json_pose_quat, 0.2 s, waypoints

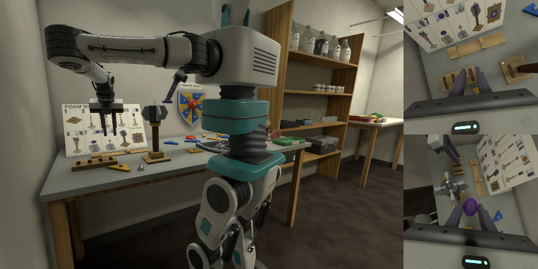R 457 34 1066, 25 36 -90, 82 -57 0, 43. L 527 316 910, 35 -16 -92, -42 -91 0, 29. Base. Camera -383 644 1100, 67 -71 -21, -72 -69 3
{"right": {"position": [0.457, 0.034, 1.066], "rotation": [0.104, -0.863, -0.453, -0.197], "gripper": 0.043}, "left": {"position": [0.527, 0.316, 0.910], "rotation": [0.041, 0.957, -0.212, 0.194], "gripper": 0.029}, "base": [0.000, 0.000, 0.000]}

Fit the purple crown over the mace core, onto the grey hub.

{"right": {"position": [0.430, 0.106, 1.116], "rotation": [0.108, -0.855, -0.468, -0.196], "gripper": 0.040}, "left": {"position": [0.527, 0.316, 0.911], "rotation": [0.044, 0.956, -0.219, 0.193]}}
